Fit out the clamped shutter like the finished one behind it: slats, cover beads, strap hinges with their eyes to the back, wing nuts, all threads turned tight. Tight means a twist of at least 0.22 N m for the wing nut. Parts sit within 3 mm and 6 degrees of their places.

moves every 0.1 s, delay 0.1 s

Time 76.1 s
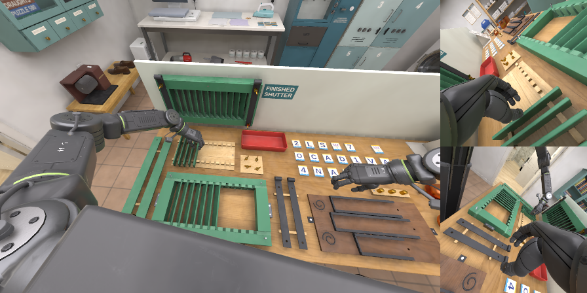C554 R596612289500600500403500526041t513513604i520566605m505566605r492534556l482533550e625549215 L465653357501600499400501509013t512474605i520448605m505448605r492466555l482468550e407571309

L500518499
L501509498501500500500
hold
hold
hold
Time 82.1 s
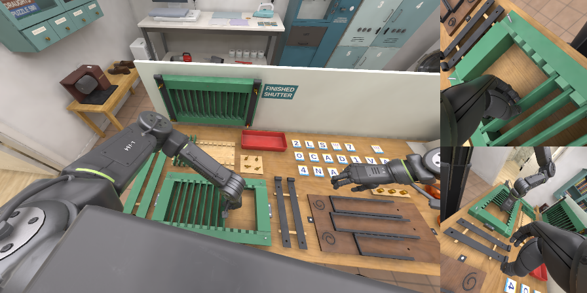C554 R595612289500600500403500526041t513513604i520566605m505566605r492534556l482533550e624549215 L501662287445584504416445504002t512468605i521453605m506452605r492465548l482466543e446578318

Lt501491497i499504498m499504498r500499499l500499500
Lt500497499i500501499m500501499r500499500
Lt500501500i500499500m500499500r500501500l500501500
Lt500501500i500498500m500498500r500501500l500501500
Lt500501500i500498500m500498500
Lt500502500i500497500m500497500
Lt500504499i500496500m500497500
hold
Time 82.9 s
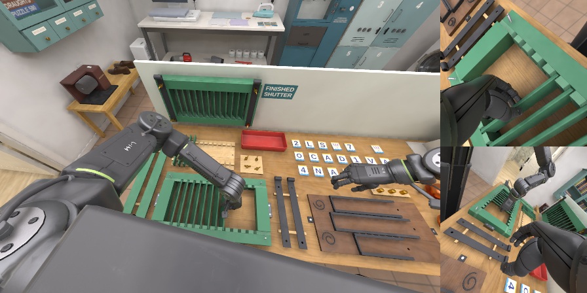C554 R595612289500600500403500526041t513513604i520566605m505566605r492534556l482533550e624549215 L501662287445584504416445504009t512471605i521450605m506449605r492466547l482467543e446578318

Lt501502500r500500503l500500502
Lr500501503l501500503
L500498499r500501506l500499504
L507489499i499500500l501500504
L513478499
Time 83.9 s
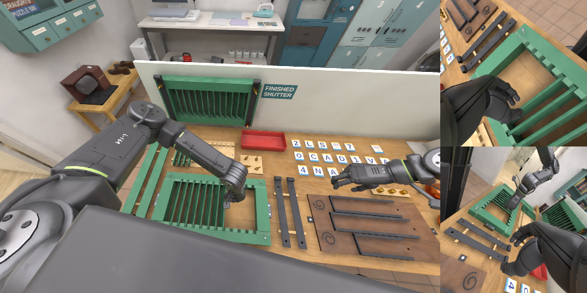C554 R595612289500600500403500526041t513513604i520566605m505566605r492534556l482533550e624549215 L503650294450586504414450505013t513474605i520448605m505448605r492467555l482467549e443571320

L460498554499501487500
L461499554499500487500
L461499553499500487500
L461499554499501487500
L460499554499501487500
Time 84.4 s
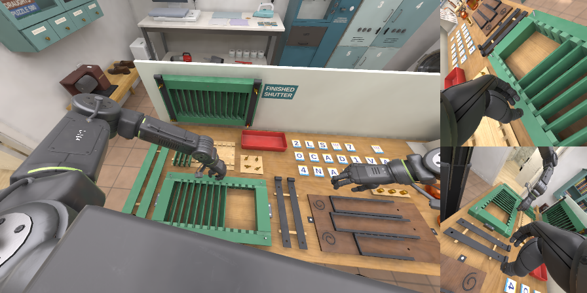C554 R595612289500600500403500526041t513513604i520566605m505566605r492534556l482533550e624549215 L487649317467594502406467506013t513474605i520448605m505448605r492466555l482467550e418563317

L460500554500501487500
L461500554500501487500
L460500554500501487500
L461499554499501487500
L461499553499501487500
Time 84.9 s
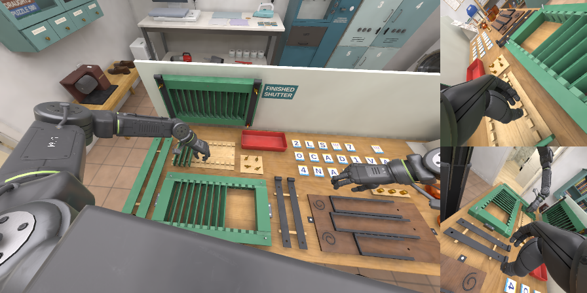C554 R596612289500600500403500526041t513513604i520566605m505566605r492534556l482533550e625549215 L471649341486599501401486508013t513474605i520448605m505448605r492466555l482467550e404563309

L463502551499501487500
L471512540500501490500
L480524526501501493500e519523504
L491529512
L497527504
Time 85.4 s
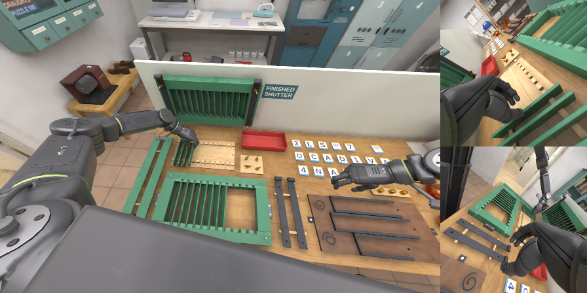C554 R596612289500600500403500526041t513513604i520566605m505566605r492534556l482533550e625549215 L459654359502600499400502509013t513474605i520448605m505448605r492466555l482467550e405572307

L499518500
hold
L500502498500500500500
hold
hold
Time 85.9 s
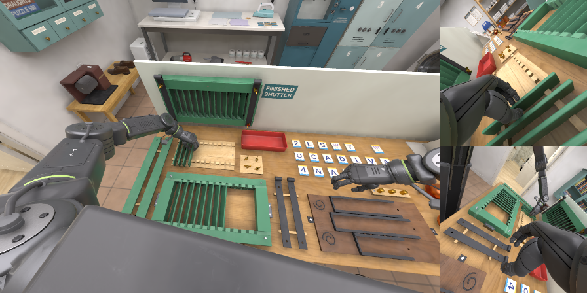C554 R595612289500600500403500526041t513513604i520566605m505566605r492534556l482533550e625549215 L458660360502600500400502509013t513473605i520448605m505448605r492466555l482467550e409577308

hold
hold
Lt500494500i500504500m500504500
hold
Li500504500m500505500
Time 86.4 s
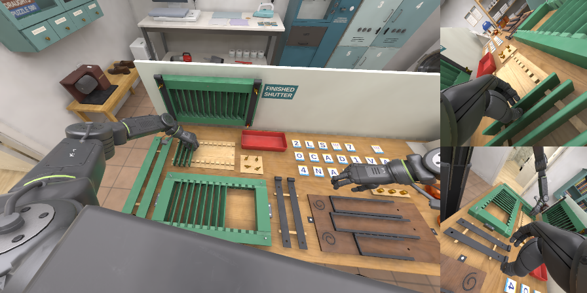C554 R595612289500600500403500526041t513513604i520566605m505566605r492534556l482533550e625549215 L458660360502600499400502509009t513471605i520449605m505449605r492466555l482467550e409577308

Lt500495500i500505500m500505500
Lt500499500m499500500
Lt500497499i500501500m500501500
Lt501492497i499501499m500503498
Lt501487496i499503498m500505498r500500497l500500498
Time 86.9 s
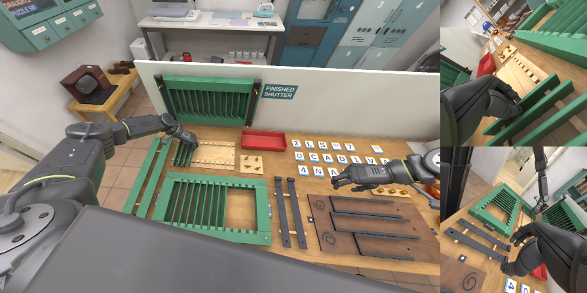C554 R595612289500600500403500526041t513513604i520566605m505566605r492534556l482533550e625549215 L458660360502600499400502509005t513469605i520452606m505452606r492466555l482467550e409577308

Lt501486495i499506498m499506497
hold
Li499507498m499507497r499500498l501500498
Lm500507497r499500498
L499493500r500500498l501500498
L499481500
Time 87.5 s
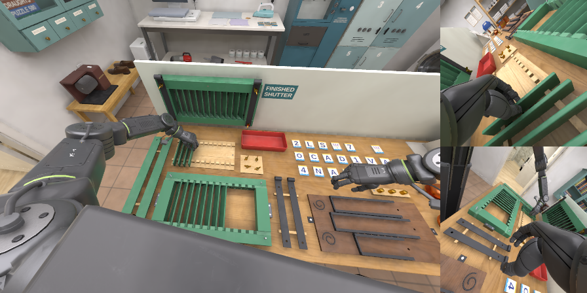C554 R595612289500600500403500526041t513513604i520566605m505566605r492534556l482533550e625549215 L458660360502600499400502509002t513467605i520452606m505452605r491466551l483467547e409577308

L503468496500500501500r500500498l500500498
L508458488500500502500
L518461476500500505500e481468499
L528475464500500508500r500499498l500499498
L536489454500500510500
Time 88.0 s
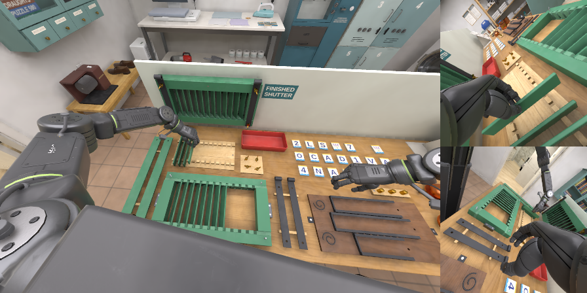C554 R596612289500600500403500526041t513513604i520566605m505566605r492534556l482533550e625549215 L462646355498600500400498509002t513467605i520452606m505452605r492466549l482467545e403568307

L541497449500500511500
L542499448501500511500
L542499448500500511500e523482518
L541499448500499511500r500499499l500499500
L541499448500499511500
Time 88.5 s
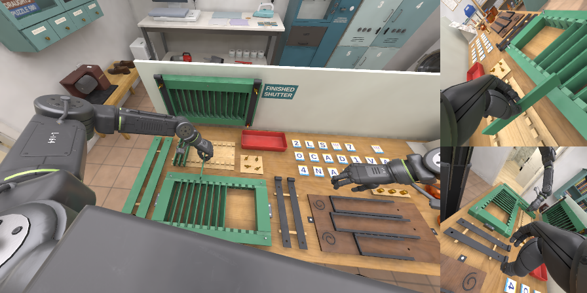C554 R596612289500600500403500526041t513513604i520566605m505566605r492534556l482533550e625549215 L479645334481598501402481509002t513467605i520452606m505452605r492465548l482466543e406560311

L541500448500499511500
L541500448500499511500
L541500448500500511500
L541500448501500511500
L541499448501500511500
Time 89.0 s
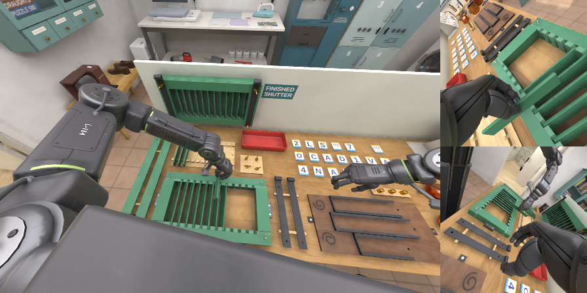C554 R595612289500600500403500526041t513513604i520566605m505566605r492534556l482533550e624549215 L497645311464593501407464509002t513467605i520452606m505452605r492465547l482465543e424559320

L540500448500499511500e567511505
L539501449500499511500
L538503450500499511500
L528509460501500508500
L512518476500500505500
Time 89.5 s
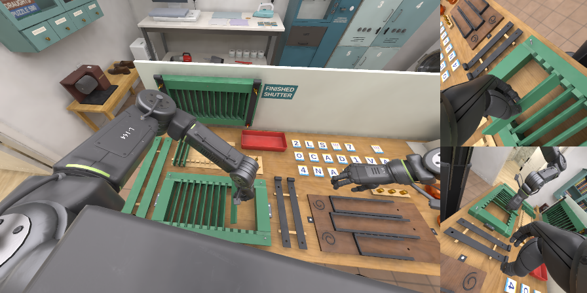C554 R595612289500600500403500526041t513513604i520566605m505566605r492534556l482533550e624549215 L514646290449586502415449508002t513467605i520452606m505452605r492465547l482465543e452564322

L498521490t502488496r499499500e505520494
L494514498500500500500e496514497
L495506500
hold
hold
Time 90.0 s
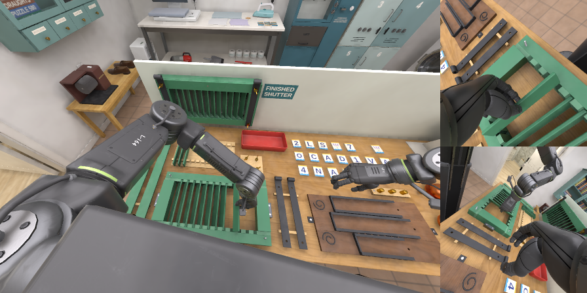C554 R595612289500600500403500526041t513513604i520566605m505566605r492534556l482533550e624549215 L515652286446584502416446508002t513468605i520452606m505453605r491464547l482465543e459570319

hold
L497502500500500501500
L495504500500501502500
L495505500
L497504500
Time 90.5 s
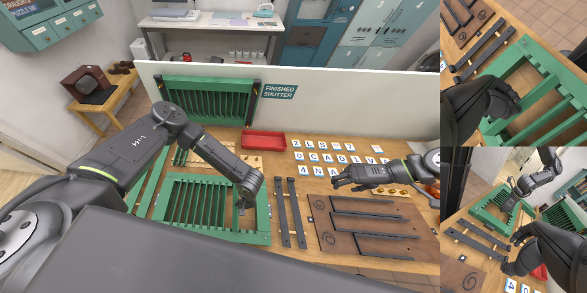C554 R595612289500600500403500526041t513513604i520566605m505566605r492534556l482533550e624549215 L514653286445583502417445508002t513468605i520452606m505453605r491464547l482465543e458571319

L499503501
L500503501501501500500
L501504500
L501504499502501500500e501508497
L499505498e496513496
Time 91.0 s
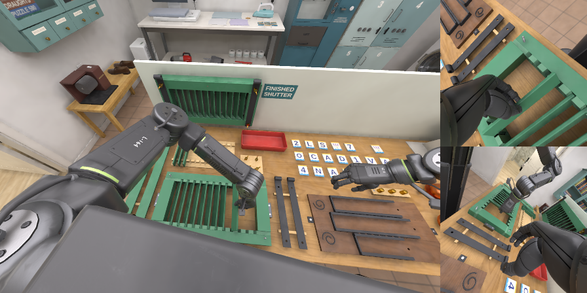C554 R595612289500600500403500526041t513513604i520566605m505566605r492534556l482533550e624549215 L514655286444583504417444509002t513468605i520452605m505453605r491464547l482465543e459572319

L495507498e492514496
L490510500e489512497
L487512500
L486514500
L488513500e489511497
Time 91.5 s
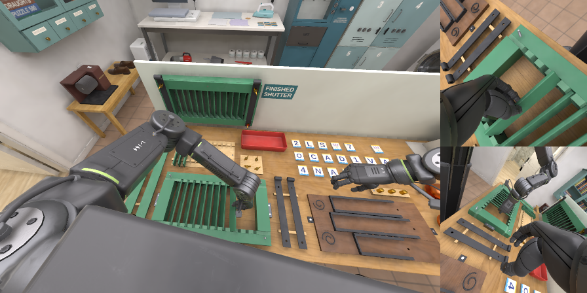C554 R595612289500600500403500526041t513513604i520566605m505566605r492534556l482533550e624549215 L511659287444583505417444508002t513468605i520453605m505453605r491464547l482465543e456577317

L492509499e492509497
hold
hold
hold
hold
Lt501493498i499503499m500502499
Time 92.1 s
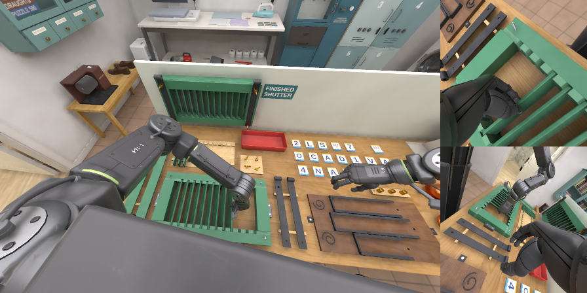C554 R595612289500600500403500526041t513513604i520566605m505566605r492534556l482533550e624549215 L509662286444583505417444508003t513468605i520453605m505453605r491464547l482465543e453580316

Lt500499500i500499500m500499500
Lt500501500
Lt500501500i500498500m500498500
Lt500502500i500498500m500498500
Lt500502500i500497500m500497500
Lt500505499i500497500m500497500r500502502l500500501
Lt500503499r500501503l501502503
Lr500502506l501502504
Ll500501502
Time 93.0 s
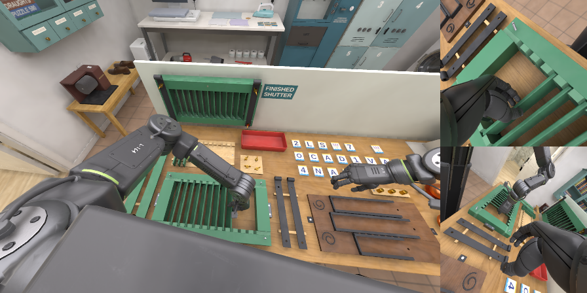C554 R595612289500600500403500526041t513513604i520566605m505566605r492534556l482533550e624549215 L509662286444583505417444508013t513474605i520448605m505448605r491465549l482465544e453580316

L503494499r500500503l500501502
L510484499r500500502l500501502
L513473501500500499500r500500502
L508465506500500498500
L494469517500500495500l500500501
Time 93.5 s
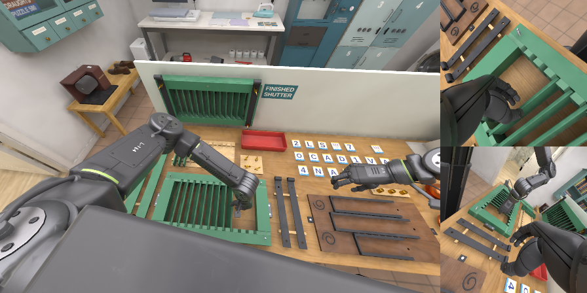C554 R595612289500600500403500526041t513513604i520566605m505566605r492534556l482533550e624549215 L512657287445583505417445508013t513474604i520448605m505448605r491466554l482468548e455578317

L476480531499500493500r500500501
L463491542499500490500
L456497548499500489500l501499501
L455499549499500489500e436482496
L456499548499500489500
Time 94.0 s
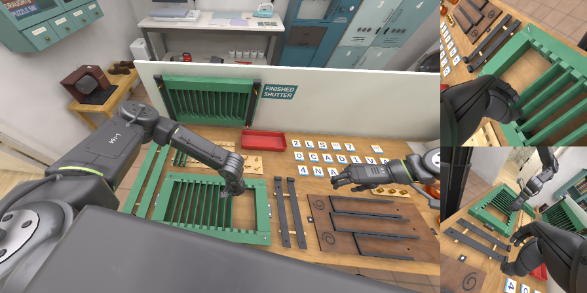C554 R595612289500600500403500526041t513513604i520566605m505566605r492534556l482533550e624549215 L503649300455589504411454509013t513474604i520448605m505448605r491466555l482468549e436570320

L457499548499500489500
L456499548500500489500
L455499549500499489500
L455499549500499489500
L455499549499500489500
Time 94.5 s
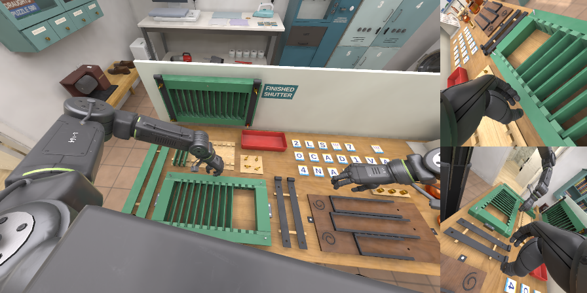C554 R595612289500600500403500526041t513513604i520566605m505566605r492534556l482533550e624549215 L485649321470595502405470509013t513474604i520448605m505448605r491466556l482467550e412564314

L456500548499500489500
L456500548500500489500
L456500548500500489500
L456499548500500489500
L456499548500500489500
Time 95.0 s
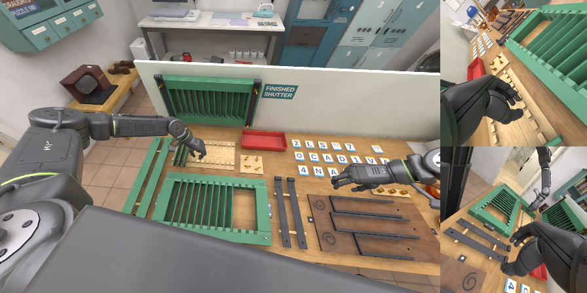C554 R596612289500600500403500526041t513513604i520566605m505566605r492534556l482533550e625549215 L466649343486599500401487509013t513474604i520448605m505448605r491466556l482467550e400565307

L463506541500500490500e508516500
L473519529500500493500e516519505
L485528516
L494529506501500499500
L499522501
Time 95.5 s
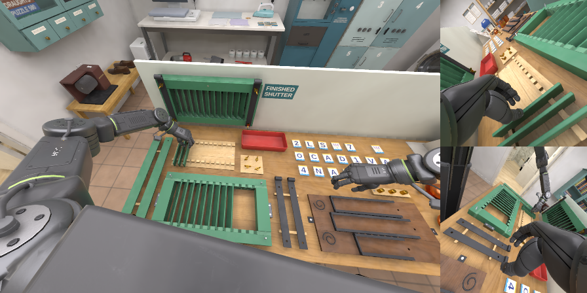C554 R596612289500600500403500526041t513513604i520566605m505566605r492534556l482533550e625549215 L452654359500600499400500508013t513474604i520448605m505448605r491466556l482467550e404573306

L500512499
hold
hold
hold
hold
hold
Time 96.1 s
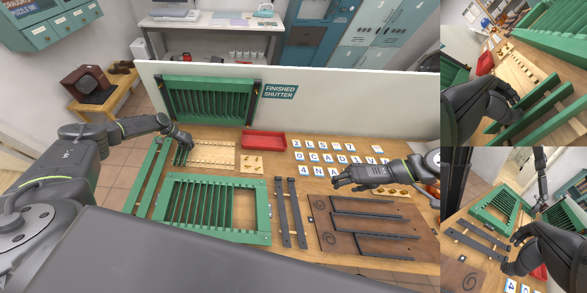C554 R596612289500600500403500526041t513513604i520566605m505566605r492534556l482533550e625549215 L452660360500600500400500508013t513474604i520448605m505448605r491466556l482467550e406576307

hold
L500499499
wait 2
Lt500495500i500505500m500505500
hold
Li500506500m500505500
Lt500496500i500506500m500506500
Lt500501500m500504500
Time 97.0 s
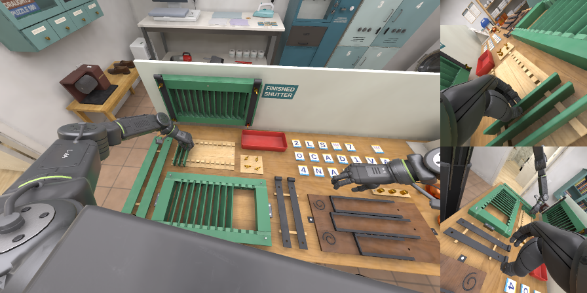C554 R596612289500600500403500526041t513513604i520566605m505566605r492534556l482533550e625549215 L452660360500600500400500508005t513470605i520453606m505452606r491466556l482467550e406576307

Lt500495499i499502499m500502499r500500499
Lt501489496i499503497m499503497r500500498l500500498
Lt501485494i499504497m499503497
Lt501487495r500500497
Li498507498m500506497l501500498
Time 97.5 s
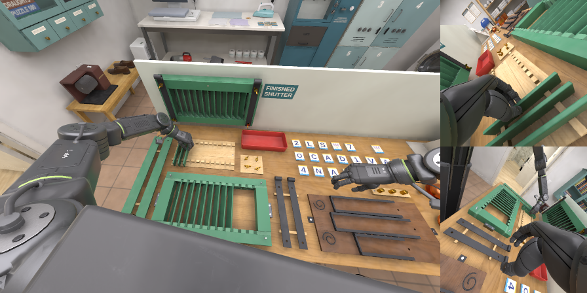C554 R596612289500600500403500526041t513513604i520566605m505566605r492534556l482533550e625549215 L452660360500600500400500508003t513468604i520453605m505453605r491466554l482467548e407576307

L500492499t501489497m500507497r500500498
L500479499r500500498l501500498
L504466494
L512458486500501502500t502488496r500500498l500500498
L524463474500500505500e484470499
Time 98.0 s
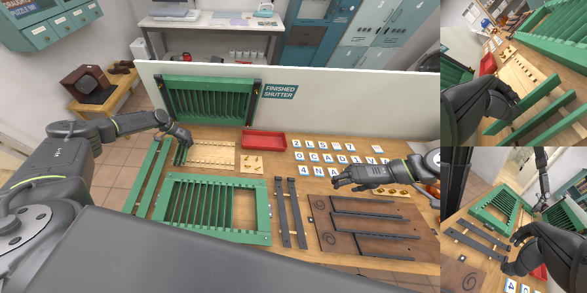C554 R596612289500600500403500526041t513513604i520566605m505566605r492534556l482533550e625549214 L453652359499600500400499508003t512469604i519454606m505454605r492466551l483467546e403573306

L537477462500500508500r500500498l500500498
L545491453500500510500
L549498450500500510500
L550499449500500510500t501488496m500505498r500499498l500499499
L550499449500500510500e526488520
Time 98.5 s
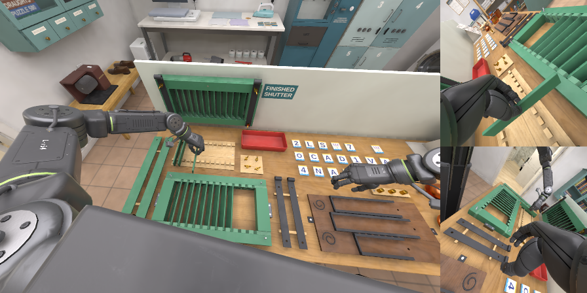C554 R596612289500600500403500526041t513513604i520566605m505566605r492534556l482533550e625549215 L470645342486599501401486509003t513469604i519454606m505454605r492466549l482467544e400563307

L549499449500500510500
L549499449500499510500
L549500449500499511500
L549500449500499511500
L549500449500500510500
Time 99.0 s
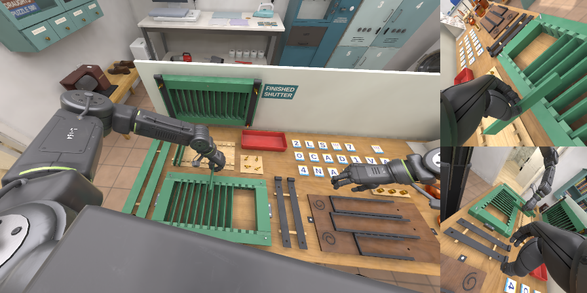C554 R595612289500600500403500526041t513513604i520566605m505566605r492534556l482533550e624549215 L491645320470595501405470509003t513469604i519454606m506453606r492466548l482466543e415560316

L549499449500500510500e564511513
L549499450500499510500e569510509
L549500449501499510500e574511503
L548501449501499510500e574511497
L548501450500500510500
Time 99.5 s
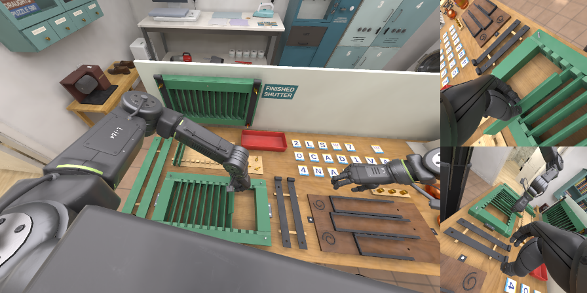C554 R595612289500600500403500526041t513513604i520566605m505566605r492534556l482533550e624549215 L512645298455589502411455508003t513469604i519454606m506453606r492466548l482466543e443565322

L536507459500500508500
L517518474500500505500
L501522489
L495516497
hold
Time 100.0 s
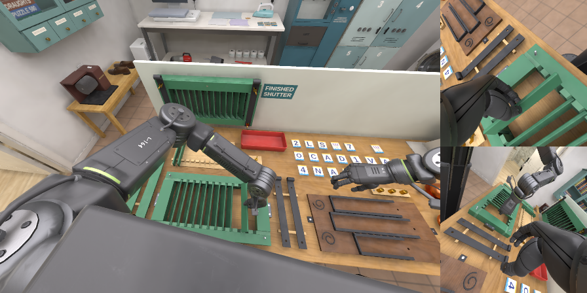C554 R595612289500600500403500526041t513513604i520566605m505566605r492534556l482533550e624549215 L522651286446584502416446508003t513469604i519454606m506453606r492466548l482466543e464571318

Lm499506497r500499499l500499499
hold
hold
L497501501501500502500
L495504501502500503500
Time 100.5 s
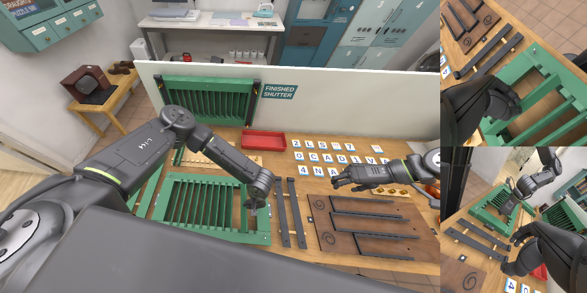C554 R595612289500600500403500526041t513513604i520566605m505566605r492534556l482533550e624549215 L522652285446584502416446508003t513469604i519454606m506454605r492465547l482465542e464572317

L495505501
L497504500
L498503501
L500503501501501500500
L501503500502501500500
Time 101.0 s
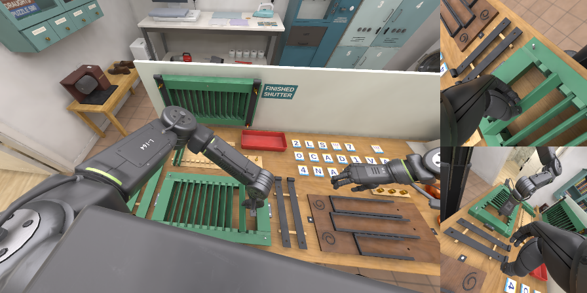C554 R595612289500600500403500526041t513513604i520566605m505566605r492534556l482533550e624549215 L521654286444583503417444507003t513469604i519454606m506454605r492465547l482465542e465573317

L501504499502501500500
L498506499
L495507499
L490510499
L487512500e490510499
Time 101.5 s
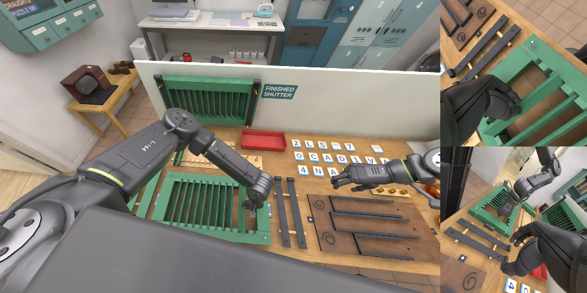C554 R595612289500600500403500526041t513513604i520566605m505566605r492534556l482533550e624549215 L521656286444583505418444507003t513469604i519454606m506454605r492465547l482465542e466574316

L486514501e487514498
L488513502e487515497
L492509501e491511497
hold
hold
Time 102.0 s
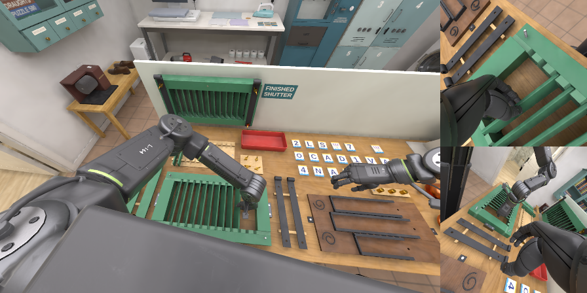C554 R595612289500600500403500526041t513513604i520566605m505566605r492534556l482533550e624549215 L517661286444583505418444507003t513469604i519454606m506454605r492465547l482465542e461579315

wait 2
Lt500494498i500503499m500503499
Lt500499500i500499500m500501500
Lt500501500m500499500
Lt500502500i499498500m500498500
Lt500502500i500498500m500497500
Lt500503500i500497500m500497500
Lt500503500i500496500m500496500
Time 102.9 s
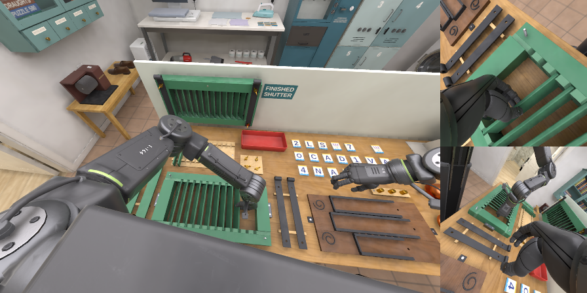C554 R595612289500600500403500526041t513513604i520566605m505566605r492534556l482533550e624549215 L517661286444583505418444507008t513472605i519451606m506451606r492465547l482465542e461580315

Lt500502500r500501503l500501501
Li500498500l500502504
Li501499500r500501506l501503504
L503493499l501501505
L511482498
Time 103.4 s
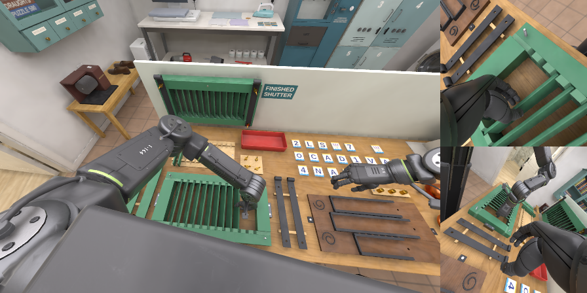C554 R595612289500600500403500526041t513513604i520566605m505566605r492534556l482533550e624549215 L517661286444583505418444507014t513474605i520448606m506448606r492466551l482467546e461580315

L511471502500500499500r500500502
L503466509500500497500r500500502l500500502
L486471521500500495500
L467482534499500492500r500500502
L454493543499500490500
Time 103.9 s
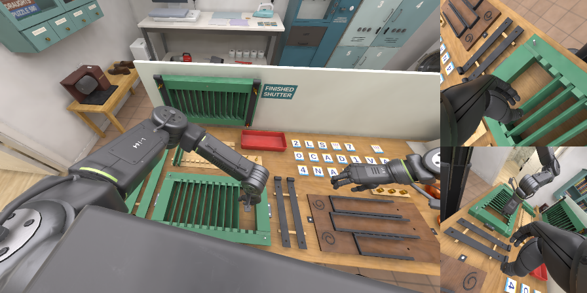C554 R595612289500600500403500526041t513513604i520566605m505566605r492534556l482533550e624549215 L517650291447585505415447507014t513474605i520448606m506448606r492466555l482467549e458574318

L448498547499500489500e428483505
L448499547499500489500
L448499547499500489500
L449499547499500489500
L448499547499501489500
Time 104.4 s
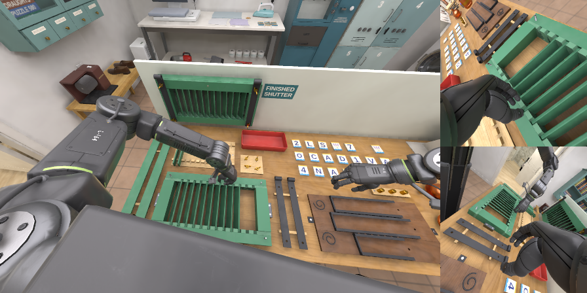C554 R595612289500600500403500526041t513513604i520566605m505566605r492534556l482533550e624549215 L497649311463593503408462508014t513474605i520448606m506448606r492466556l482467550e428566319

L447499547499500490500
L447500547499500490500
L448500548499500489500
L448500548499500489500
L448499548500501489500e475505481
